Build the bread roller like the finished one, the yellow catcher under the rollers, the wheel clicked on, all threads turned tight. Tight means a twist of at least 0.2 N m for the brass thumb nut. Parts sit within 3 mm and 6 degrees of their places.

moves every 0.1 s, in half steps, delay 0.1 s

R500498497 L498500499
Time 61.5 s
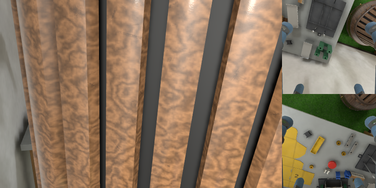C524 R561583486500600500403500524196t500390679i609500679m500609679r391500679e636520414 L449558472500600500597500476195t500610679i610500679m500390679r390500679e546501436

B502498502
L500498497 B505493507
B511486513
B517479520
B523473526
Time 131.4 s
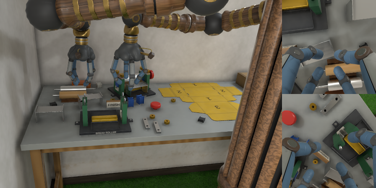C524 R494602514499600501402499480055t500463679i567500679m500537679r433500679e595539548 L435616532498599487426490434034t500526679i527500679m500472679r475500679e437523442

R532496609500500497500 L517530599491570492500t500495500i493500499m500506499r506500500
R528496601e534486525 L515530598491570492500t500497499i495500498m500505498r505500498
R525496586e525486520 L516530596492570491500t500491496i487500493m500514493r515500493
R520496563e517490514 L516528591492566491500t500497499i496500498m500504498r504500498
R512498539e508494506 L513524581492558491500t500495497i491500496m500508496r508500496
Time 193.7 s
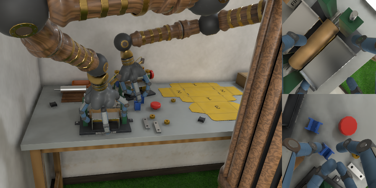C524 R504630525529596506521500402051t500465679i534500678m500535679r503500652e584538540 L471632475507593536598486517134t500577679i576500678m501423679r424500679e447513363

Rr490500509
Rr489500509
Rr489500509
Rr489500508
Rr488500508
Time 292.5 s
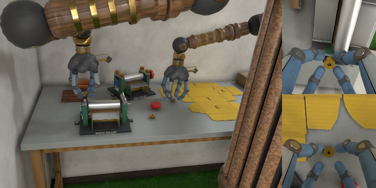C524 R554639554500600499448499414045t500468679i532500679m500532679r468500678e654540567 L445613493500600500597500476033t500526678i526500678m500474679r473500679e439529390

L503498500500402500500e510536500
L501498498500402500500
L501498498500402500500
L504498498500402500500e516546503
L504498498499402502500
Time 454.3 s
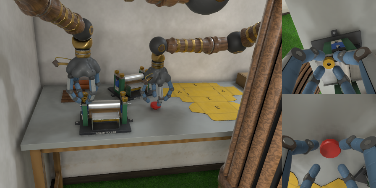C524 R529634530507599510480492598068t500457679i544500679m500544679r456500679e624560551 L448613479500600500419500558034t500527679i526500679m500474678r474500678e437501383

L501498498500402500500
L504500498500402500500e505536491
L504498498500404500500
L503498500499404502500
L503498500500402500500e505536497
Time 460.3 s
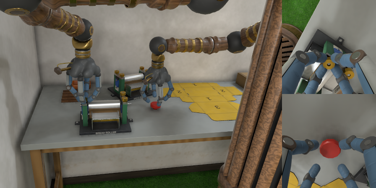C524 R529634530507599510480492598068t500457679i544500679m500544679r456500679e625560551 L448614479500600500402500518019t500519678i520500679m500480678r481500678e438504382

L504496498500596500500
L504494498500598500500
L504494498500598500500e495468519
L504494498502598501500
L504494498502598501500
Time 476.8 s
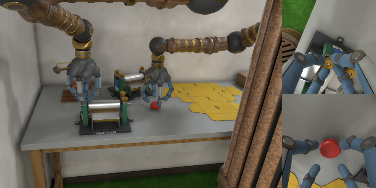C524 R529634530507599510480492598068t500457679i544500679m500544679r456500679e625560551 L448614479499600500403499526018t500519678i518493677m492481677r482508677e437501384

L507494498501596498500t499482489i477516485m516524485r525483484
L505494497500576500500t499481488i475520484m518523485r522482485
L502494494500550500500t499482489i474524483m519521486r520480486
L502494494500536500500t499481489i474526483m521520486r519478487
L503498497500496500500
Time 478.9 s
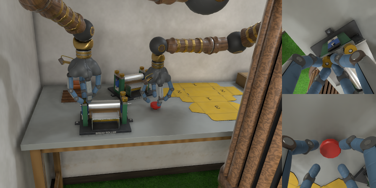C524 R529634530507599510481492598068t500457679i544500679m500544679r456500679e624560551 L449614479500600501460499592014t500518678i519486677m491484676r486508675e436494387

Lt498481488
Lt498481488
Lt498481488
L503498500500500500500t498481488
Lt498481488
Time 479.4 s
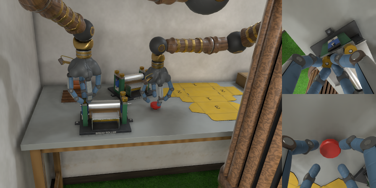C524 R529634530507599510480492598068t500457679i544500679m500544679r456500679e624560551 L449614480500600501457499590014t500517677i519486677m491484676r486507675e436495388

Lt498481488
Lt498481488
Lt498481488
R500502500 Lt499490494i484511491m506512493r510490494
R499508502502498501500 Lt500501500i499500500m500501500r501500500
R499514502 Li501500500m501499500r499500500
R501520498 Lt500502500i502502500m502498500r498499500
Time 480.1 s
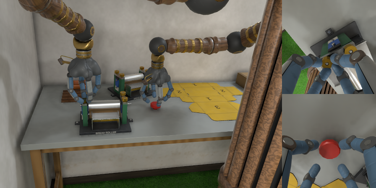C524 R528636531507599510480491598068t500457679i544500679m500544679r456500679e624561551 L449614480500600501457499590016t500518678i520484677m489483676r486509676e436495388

R501526498 Lt500502500i502502500m502498500r497498500
R501526498 Lt500502500i503502500m502497500r497499500
R504518498 Lt500505500i506508501m505493501r493497501
R504508498 Lt500505501i507509502m505491502r492495502
R503500500 Lt500504501i506509502m506491503r493495503
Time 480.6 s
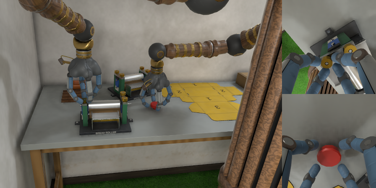C524 R528642531507599510480491598068t500457679i544500679m500544679r456500679e624564549 L449614480500600501458499591029t500524678i526491678m494476677r479505677e436495388

Lt500502501i502510501m506496502r495496502
Li499507500m504500501
Lt500501500i498504500
Lr499499500
R501498498 L503498497499506502500
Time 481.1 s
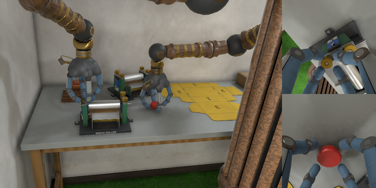C524 R528642531507599510480491598068t500457679i544500679m500544679r456500679e625564549 L449614480500600501458499591034t500526679i527500679m500473679r474501679e436495388

hold
R501498498
hold
hold
hold
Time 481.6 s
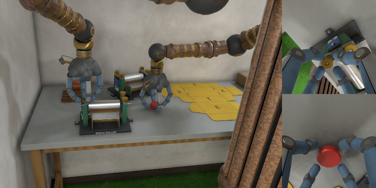C524 R528642530507599510480491598068t500457679i544500679m500544679r456500679e624564549 L449614479499600500461500592034t500527679i527500679m500473679r473500679e436494388

hold
hold
hold
hold
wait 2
Rt500502500i498500500m500498500r503500500 L500498497
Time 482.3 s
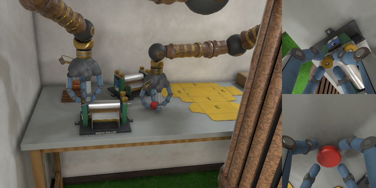C524 R528642530507599510480491598068t500457679i544500679m500544679r456500679e624564549 L449614479499600500461500592034t500527679i527500679m500473679r473500679e436494388

Rt500504500i495500500m500495500r505500500 L499496494500502500500
Rt500504500r505500500 L501496496
Rt500504500i495500500m500495500r505500500 L501496498
Rt500504500i495500500m500495500r505500500 L503484500
Rt500504500i495500500m500495500r505500500 L503468500500498500500
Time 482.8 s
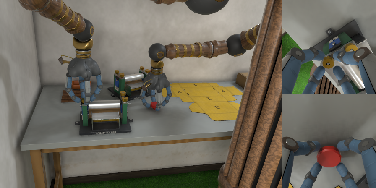C524 R528642530507599510480491598056t500462679i537500679m500538679r463500679e624564549 L448613479500600500461500592034t500527679i527500679m500473679r473500679e436493387

Rt500504500i495500500m500495500r502500500 L503454500500488500500
R501496498499500502500t500505498i491500497m500491497r510500496 L504448498500480500500
R501484496498502506500t500518491i473500486m500473486r528500485 L503458497500478500500
R500468490497506513500t500529483i458500473m500458473r544500473e522500508 L501472498500482500500
R497456479491514529500t500532481i454500469m500454469r546500469e553516505 L503486500500490500500
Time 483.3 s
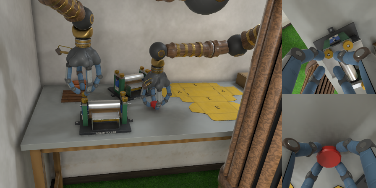C524 R528638529502600509482492598050t500465678i534500678m500534678r465500678e627564550 L448602479500600500448499585034t500527679i527500679m500473679r473500679e438487385

R493454471487520544500r546500470e586540493
R492462462481526554500m500455471e608566473
R487472459476528561500e617554472
R486484457472528562500e615526486
R487490456470526561500e613508492
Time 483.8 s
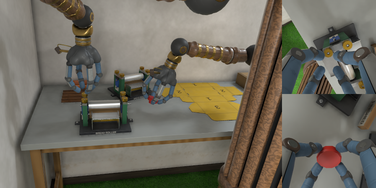C524 R522629518449586495509511599049t500466678i534500678m500534678r466500678e656575546 L449602479500600500447500585034t500527679i527500679m500473679r473500679e438487385

R488494454466522560500e607522471
R487496456463520558500e601554431
R487498456461516556500e588568409
R487500456460514555500e567558415
R486502460461512553500e544536440
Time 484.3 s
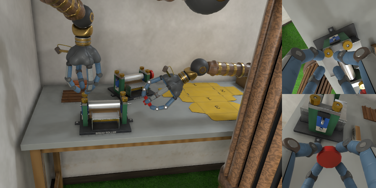C524 R517627507415550484511547588049t500466677i534500678m500534678r466500678e680588529 L448602479500600500447500585034t500527679i527500679m500473679r473500679e438487385

R487502466463508548500
R489504470467506540500
R492506478475504531500
R498504483485502521500
R500500490493500512500
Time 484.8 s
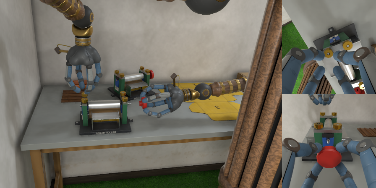C524 R513626500403514481495569572049t500466677i534500678m500534678r466500678e681588528 L448602479500600500447500585034t500527679i527500679m500473679r473500679e438487385

hold
hold
Ri455501470m499455471r545499471
hold
R491500498
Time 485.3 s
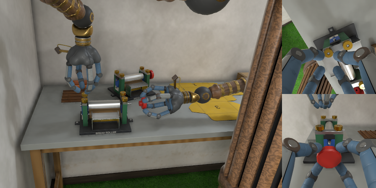C524 R513626499403512480494570571049t500466677i534500678m500534678r466500678e680587530 L448602479500600500447500585034t500527679i527500679m500473679r473500679e438487385

R480502496
R478500495499502502500
R481500495
R484498494
R484498494
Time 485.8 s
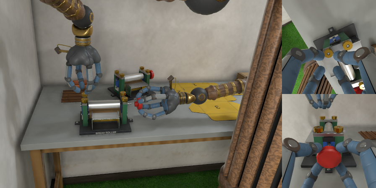C524 R507626498402511481494570571049t500466677i534500678m500534678r466500678e675590528 L448602479500600500447500585034t500527679i527500679m500473679r473500679e438487385

R487498497
R491498498
R496498499
R497498497
R493498496
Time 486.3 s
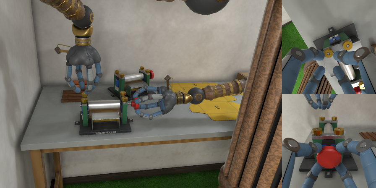C524 R504626498402511481494570571049t500466677i534500678m500534678r466500678e672591527 L448602479500600500447500585034t500527679i527500679m500473679r473500679e438487385

R488498495
hold
hold
hold
hold
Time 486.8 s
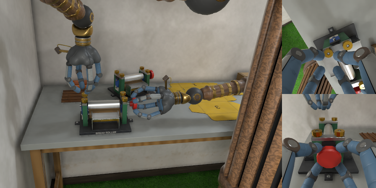C524 R502626497402511481494570571049t500466677i534500678m500534678r466500678e670592526 L448602479500600500447500585034t500527679i527500679m500473679r473500679e438487385

R497500497
R493500496
R491500495
R491500495
R490500497
R485500496
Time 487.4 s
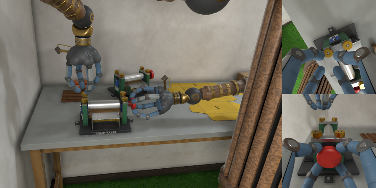C524 R500626497402511481494570571049t500466677i534500678m500534678r466500678e669592526 L449602479500600500447500585034t500527679i527500679m500473679r473500679e438487385

R482500493501500498500
R479500493
R475500492
R472502493500500500500
hold
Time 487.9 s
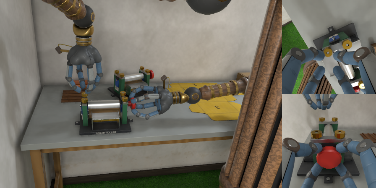C524 R500626497403511481494570571049t500466677i534500677m499535678r466500677e668592526 L449601479499600500447500585034t500527679i527500679m500473679r473500679e438487385

hold
hold
R479500493
R487500494
R494500495
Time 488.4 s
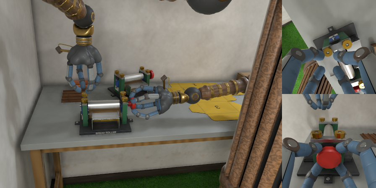C524 R500626497403511480494570571049t500466677i534500677m499534678r466500677e668592527 L449602479500600500447500585034t500527679i527500679m500473679r473500679e438487385

R498500496
R504500498 L501498498
R508500499
R510500498
hold
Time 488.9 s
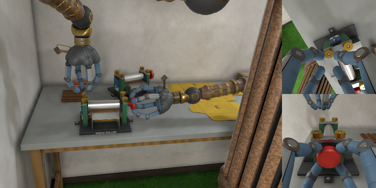C524 R500626497403511480494570571049t500466677i534500677m499534678r466500678e669592527 L448602479500600500446500584034t500527679i527500679m500473679r473500679e438487385

hold
hold
hold
R504500501
R503498500
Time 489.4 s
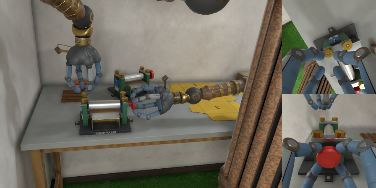C524 R501626497403511481494570571049t500466677i534500677m499534678r466500678e670592526 L448602479500600500447500585034t500527679i527500679m500473679r473500679e438487385

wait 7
Rt500527486i461500477m501461477r540501476
Rt500512495i482500492m500482492r518500492
Rt500499500i499500500m500500501r500500501
R501498498i501500500m500501500r499500500
Rt500499500i501500500m500501500r499500500
Rt500499499i501500499m500501499r499500499
Rt500496499i504500499m500504499r496500499
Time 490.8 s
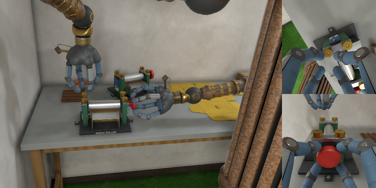C524 R501626497403511481494570571055t500463678i537500678m499537678r462500679e670592526 L448602479500600500447500585034t500527679i527500679m500473679r473500679e438487385

Rt500493500i507500500m500507500r494500500
Rt500494502
Rt500498502i504500501m501504501
R504498498t500500501
R516500503
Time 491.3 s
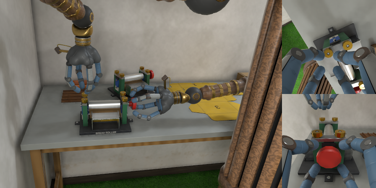C524 R501626497403511481494570571068t500457679i543500678m500544679r457500678e670592526 L448602479500600500447500585034t500527679i527500679m500473679r473500679e438487385

R532500505
R542498509
R546496507t500499500
R546474507
R545448508
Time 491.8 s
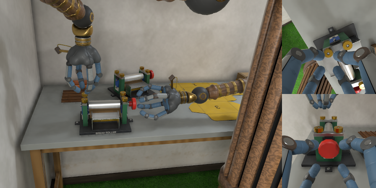C524 R511624499402511481494570571068t500456679i543500678m500544679r457500678e680588528 L448602479500600500447500585034t500527679i527500679m500473679r473500679e438487385

R542432506
R540426507
R533436504
R523454503
R512474502
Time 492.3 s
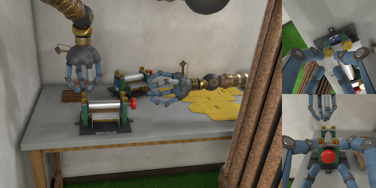C524 R521608501403512481495570571068t500456679i543500678m500544679r457500678e692586526 L448602479500600500447500585034t500527679i527500679m500473679r473500679e438487385

R506490499
hold
hold
L504478498
L503454497
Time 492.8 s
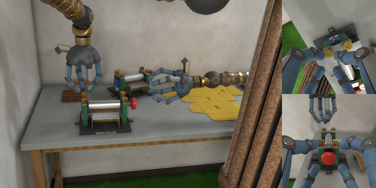C524 R521607501403512481494570571068t500456679i543500678m500544679r457500678e693585527 L448600479500600500447500585034t500527679i527500679m500473679r473500679e438486385

L501430498
L503418500e512448492
L503428500e511454496
R503498500 L503450500e508468496
L503474500e503490500
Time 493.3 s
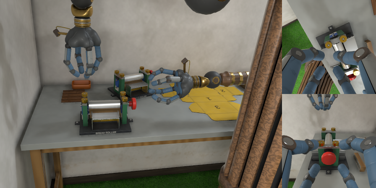C524 R521606501403511481494570571068t500456679i543500678m500544679r457500678e693585527 L448583479499600500447499585034t500527679i527500679m500473679r473500679e441475382

Le499502504
hold
hold
hold
hold
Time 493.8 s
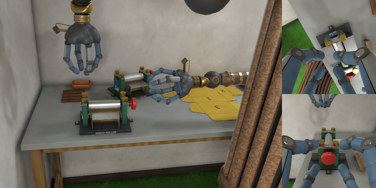C524 R521606501403511481494570571068t500456679i543500678m500544679r457500678e693585527 L448582479500600500447500585034t500527679i527500679m500473679r473500679e441474382

hold
hold
hold
hold
hold
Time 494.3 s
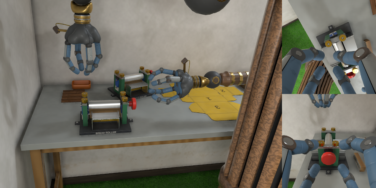C524 R521606501403511481494570571068t500456679i543500678m500544679r457500678e693585527 L448582479500600500447500585034t500527679i527500679m500473679r473500679e441474382

done
